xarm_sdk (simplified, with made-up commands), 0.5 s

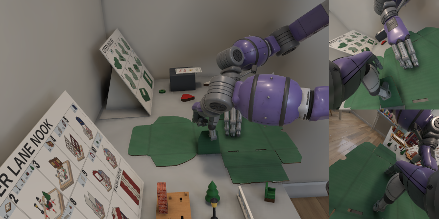R 504 -60 795, 2 2 -100, 14 99 3, 96, tips 15 -10 123, 21 106 124, 4 106 125, -13 107 122. L 604 19 820, 5 -17 -98, -23 96 -18, 28, tips 16 -17 107, 16 -76 108, 6 -44 74, -10 -40 66. Base. Camera 707 864 1273, 2 -92 -40, -100 1 -7
right.set_servo_cartesian([504.1, -60.3, 795.4, 178.5, 0.7, 171.9])
right.set_gripper_position(850)
right.move_thumb(14.8, -9.7, 122.6)
right.move_index(21.1, 106.0, 124.1)
right.move_middle(4.1, 105.9, 125.3)
right.move_ring(-12.5, 106.7, 121.6)
left.set_servo_cartesian([604.2, 19.2, 819.6, -169.7, 0.3, -166.7])
left.set_gripper_position(247)
left.move_thumb(15.5, -17.0, 106.5)
left.move_index(16.2, -76.2, 107.9)
left.move_middle(6.0, -43.7, 74.2)
left.move_ring(-10.1, -40.3, 66.2)
base.move(0.0, 0.0, 0.0)

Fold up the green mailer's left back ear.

right.set_servo_cartesian([502.6, -60.8, 784.4, 179.9, 0.1, 172.0])
right.move_thumb(13.7, -8.0, 122.9)
right.move_index(21.1, 105.6, 124.2)
right.move_middle(3.1, 110.7, 126.2)
right.move_ring(-12.6, 106.7, 121.6)
left.set_servo_cartesian([606.0, 40.6, 831.0, -171.1, 0.5, -166.8])
left.set_gripper_position(243)
left.move_thumb(16.5, -17.0, 106.5)
left.move_middle(6.0, -43.7, 73.5)
left.move_ring(-10.1, -40.3, 66.3)
